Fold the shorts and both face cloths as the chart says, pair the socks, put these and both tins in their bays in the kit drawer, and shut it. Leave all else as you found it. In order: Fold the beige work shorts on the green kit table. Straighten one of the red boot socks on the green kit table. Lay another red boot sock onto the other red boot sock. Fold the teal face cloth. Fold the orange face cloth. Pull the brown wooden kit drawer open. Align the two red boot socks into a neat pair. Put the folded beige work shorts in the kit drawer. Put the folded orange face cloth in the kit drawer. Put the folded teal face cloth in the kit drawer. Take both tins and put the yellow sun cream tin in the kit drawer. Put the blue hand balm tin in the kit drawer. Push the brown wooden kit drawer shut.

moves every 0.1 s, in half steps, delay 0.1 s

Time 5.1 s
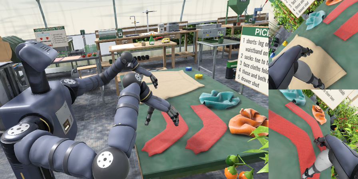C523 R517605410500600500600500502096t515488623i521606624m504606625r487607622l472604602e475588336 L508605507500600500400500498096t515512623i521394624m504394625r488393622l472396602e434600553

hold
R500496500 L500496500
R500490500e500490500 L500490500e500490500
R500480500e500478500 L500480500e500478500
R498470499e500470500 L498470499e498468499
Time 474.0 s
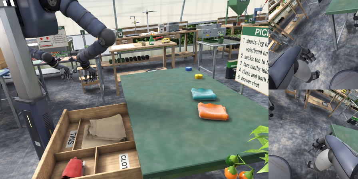C523 R404605564481598499533507594034t515522624i521571626m504571625r487572621l473574609e460524493 L356605587510599486447493415034t515478624i521429625m504428625r487428622l473427609e265534604

R501500498 B522498421
L501500498 B523498420
B523498419
B522498418
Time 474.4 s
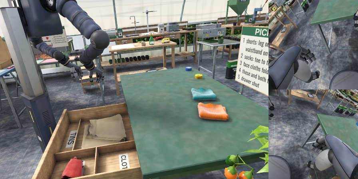C523 R417605556482598504556507583034t515522624i521571626m504571625r487572621l473574609e454524473 L377605590506599484428493431034t515478624i521429625m504428625r487428622l473427609e293534629

B522498419
B523498420
B522498422
B521498424
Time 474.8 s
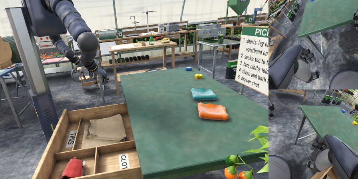C523 R428605544483598508574507566034t515522624i521571626m504571625r487572621l473574609e443524455 L398605587502599483413493451034t515478624i521429625m504428625r487428622l473427609e326534646

B520498427
B519498431
B518498436
B517498441
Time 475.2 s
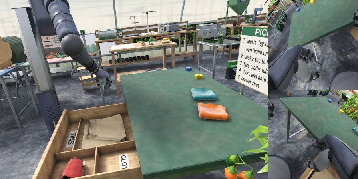C523 R436605532486598512587507548034t515522624i521571626m504571625r487572621l473574609e430524441 L415605581498599483404493472034t515478624i521429625m504428625r487428622l473427609e359534654

B515499446
B513499452
R499500502 B512499457
B510499463
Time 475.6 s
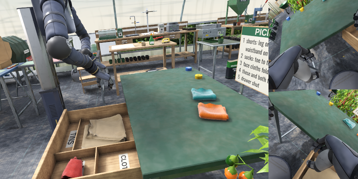C523 R439605522488598514594507534034t515522624i521571626m504571625r487572621l473574609e419524433 L427605574495599484401493487034t515478624i521429625m504428625r487428622l473427609e385534655

L499500502 B508499470
B506499477
B504499485
L497500501500498500500 B502499492
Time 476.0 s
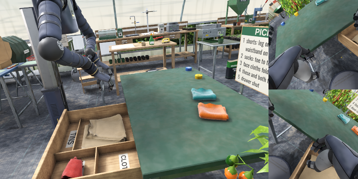C523 R441605517489598515596507526034t515522624i521571626m504571625r487572621l473574609e412524430 L433605570494599484400493496034t515478624i521429625m504428625r487428622l473427609e399534654

B504499497
B514499499
R502500501 B528499500
Re509498500 B541499505
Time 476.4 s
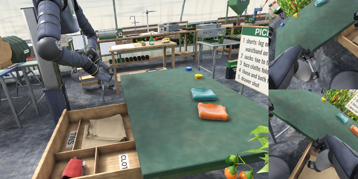C523 R443605517490598515597506524034t515522624i521571626m504571625r487572621l473574609e412524430 L436605569494599484400494497034t515478624i521429625m504428625r487428622l473427609e404534654

B551500507
B557500507
L504500502 B559500506
B558501506
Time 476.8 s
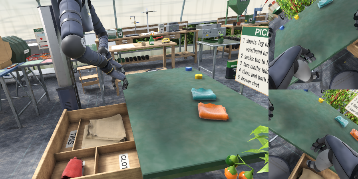C523 R468605519489598515597507524034t515522624i521571626m504571625r487572621l473574609e434524432 L461605572493599484400493497034t515478624i521429625m504428625r487428622l473427609e425534656

B553501506
B544501504
B532501502
B519501502
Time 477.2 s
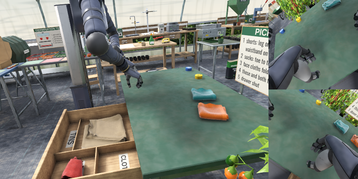C523 R490605523489598515597507524034t515522624i521571626m504571625r487572621l473574609e458524435 L482605575493598484400492496034t515478624i521429625m504428625r487428622l473427609e448534659

hold
hold
hold
hold
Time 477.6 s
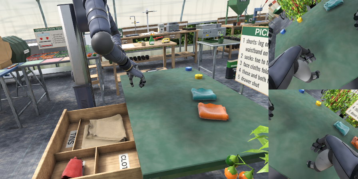C523 R492605523489598515597507525034t515522624i521571626m504571625r487572621l473574609e463524436 L484605576494599484400493496034t515478624i521429625m504428625r487428622l473427609e452534660

hold
hold
hold
hold
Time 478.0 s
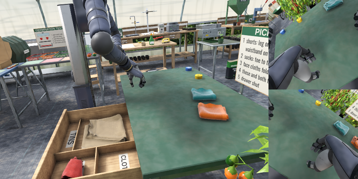C523 R492605523489598515597507525034t515522624i521571626m504571625r487572621l473574609e463524436 L485605576493599484400493496034t515478624i521429625m504428625r487428622l473427609e452534660

R509498491501502498500t500498500i500502500m500502500r500502500l500502500 L504498506501500498500t500503500i500497500m500497500r500497500l500496500 B500500500
R523498480501504498500t500490500i500510500m500510500r500511500l500510500 L514498516502498496500t500511500i500489500m500489500r500489500l500490500
R541496467500506496500t500489500i500511500m500511500l500510500 L527498527502498496500t500519500i500481500m500482500r500485500l500484500
R553496457500508496500t500492500r500508500 L532496534503496495500t500523500i500478500m500477500r501482500l500481497
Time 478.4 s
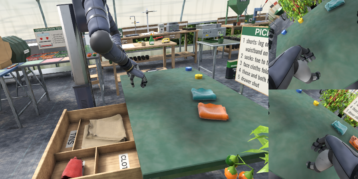C523 R495605520491598516597506523045t515517625i521577626m504577626r487578621l473580610e463522435 L486605578495599485400495495048t515484624i521421626m504421626r487421622l473419609e452533661

R558494451501510494500 L537496538504496493500t500517500i500484500r500484500
R561494445501510494500l500501500 L540496540505496494500r500489499l500493497
R564496445501510494500 L543494539505496494500l500496498e512480517
R565496445499512493500 L543496539504496493500r500498500e512480517
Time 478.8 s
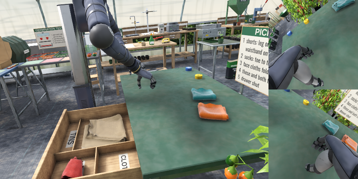C523 R509604509496599517599501516056t515511625i521582626m504582625r487583621l473585609e464516431 L495604586500599488400499492088t515505624i521402626m504402626r487402622l472403606e453530665

R564496445499512493500 L544498538504496493500l500499500
R563498446502510492500 L544496538504496491500
R562498444502510492500 L545496536504496491500
R562498444501512494500e512484495 L547498535504496493500
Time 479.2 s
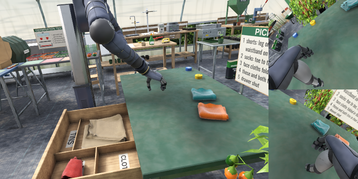C523 R523603497503598517600496507056t515511625i521582626m504582625r487583621l473585609e466512428 L505603595507599491401506489088t515505624i521402626m504401626r487401622l472401605e454526668

R562498444499512493500e513486496 L547498535505496494500
R562500444499510493500 L547500535505496494500
R562502444501510494500 L549500531504496493500
R562500444500510496500 L549500531504498493500e514490503
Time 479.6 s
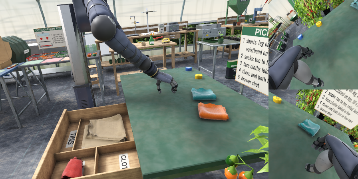C523 R537603484509598517600491499056t515511625i521582626m504582625r487583621l473585609e468509427 L516603603512599495402511486088t515505624i521402626m504401626r487401622l473401605e456524669

R559502445498510495500 L550500530504500491500e517488502
R562502444498510495500 L552500530504500491500
R562504444500508496500 L551500528504500493500
R560504443500508496500 L554500527505500494500
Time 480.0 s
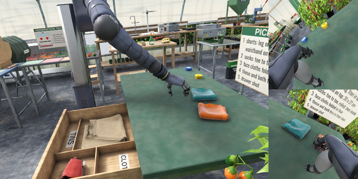C523 R551603472514598516599487492056t515511625i521582626m504582625r487583621l473585609e471509428 L528603610518598498402517487088t515505624i521402626m504401626r487401622l473401605e459522670

R558506442499510497500 L555500528505498494500
R560506443498510495500 L555498528504498493500
R556506445498508495500 L553498524504500493500e521496495
R550506449499508497500 L548500520504500493500e521496493
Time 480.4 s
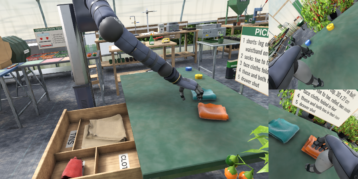C523 R564605459518597515598484485056t515511625i521582626m504582625r487583621l473585609e475511431 L540603616522597501403522487088t515505624i521402626m504401626r487401622l473401605e462521669

R539504462499508497500 L538500514503500495500
R527504473 L526500511502500496500
R513500487499502497500 L513498506
hold
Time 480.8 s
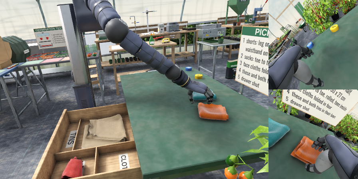C523 R573606451520597514597483481056t515511625i521582626m504582625r487583621l473585609e479513434 L548603619526597503404526487088t515505624i521402626m504401626r487401622l473401605e466521667

R497500501
hold
hold
hold
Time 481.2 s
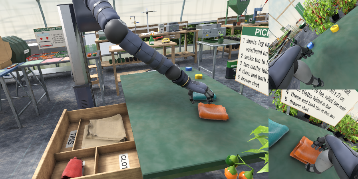C523 R572606451520597514597482481056t515511625i521582626m504582625r487583621l473585609e479513434 L547603619526597503404526487088t515505624i521402626m504401626r487401622l473401605e466521667

hold
hold
Re505496494 Le503504504
R500498500e504498491 Le502508505
Re501500489 Le501510507
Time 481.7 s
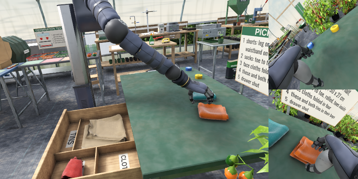C523 R572606451521597513597482481056t515511625i521582626m504582625r487583621l473585609e480513433 L547603619526597503404526487088t515505624i521402626m504401626r487401622l473401605e466521667

Re501502489 Le500510509
Re500504487 L500498500e499514511
Re498504486 Le499514511
Re498504486 Le501516512
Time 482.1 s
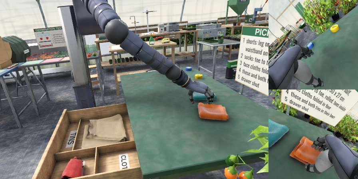C523 R573606451520597513597482481056t515511625i521582626m504582625r487583621l473585609e480513431 L548603619526597503404526487088t515505624i521402626m504401626r487401622l473401605e466524669

R500498500e498506486 Le501518512
Re498508486 Le500520513
Re498508486 Le500520513
Re496508485 Le500522513
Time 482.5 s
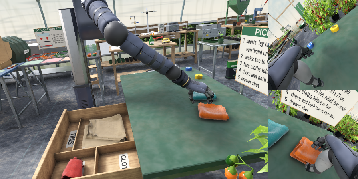C523 R573606451521597513597482481056t515511625i521582626m504582625r487583621l473585609e479515428 L548603619526597503404526487088t515505624i521402626m504401626r487401622l473401605e466528672

Re496510487 Le500522513
Re495512488 Le501522512
Re495512488 Le499522511
Re494512490 Le499522511
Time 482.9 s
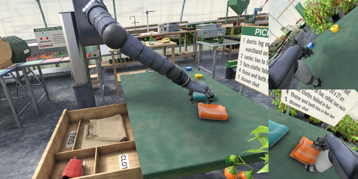C523 R573606451521597513597482481056t515511625i521582626m504582625r487583621l473585609e478517425 L548603619526597503404526487088t515505624i521402626m504401626r487401622l473401605e466533675

Re494514490 Le500522509
Re494514490 Le500522509
Re493516492 Le500522509
Re493516492 Le500522509
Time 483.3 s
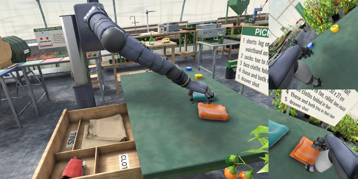C523 R572606451520597513597482481056t515511625i521582626m504582625r487583621l473585609e477520423 L548603619526597503404526487088t515505624i521402626m504401626r487401622l473401605e466538677

Re493518492 Le500522509
Re490520493 Le501524507
Re490522493 L500500500e501522507
R500500500e490520493 Le501522507
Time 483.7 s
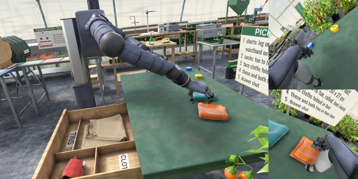C523 R572606452520597513597482481056t515511625i521582626m504582625r487583621l473585609e475524421 L548603619526597503404526487088t515505624i521402626m504401626r487401622l473401605e466543679

Re492522494 Le501522507
Re491518496 Le502518505
Re495514497 L500500500e503514504
R500500500 Le501510503
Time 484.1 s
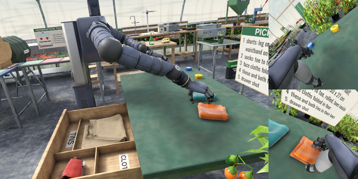C523 R572606452520597513597482481056t515511625i521582626m504582625r487583621l473585609e473529420 L548603619526597503404526487088t515505624i521402626m504401626r487401622l473401605e466547680

R500502500
Re498508499 Le500508500
L500502500
hold
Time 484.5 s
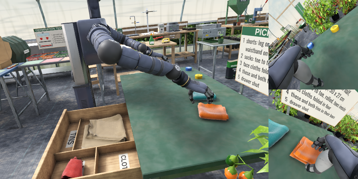C523 R573606452521597513597482481056t515511625i521582626m504582625r487583621l473585609e472530419 L548603619526597503404526487088t515505624i521402626m504401626r487401622l473401605e466549681

hold
hold
hold
Re496508500
hold
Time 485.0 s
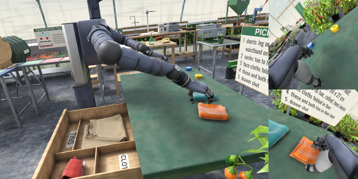C523 R573606452520597513597482481056t515511625i521582626m504582625r487583621l473585609e472531419 L548603619526597503404526487088t515505624i521402626m504401626r487401622l473401605e466549681

Re491518500
hold
Re493518501
Re495518502
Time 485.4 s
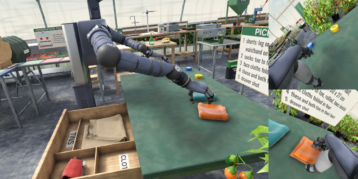C523 R572606452520597513597483481056t515511625i521582626m504582625r487583621l473585609e470534419 L548603619526597503404526487088t515505624i521402626m504401626r487401622l473401605e466550681

Re488522501
Re490524502
Re492524503
Re489528504
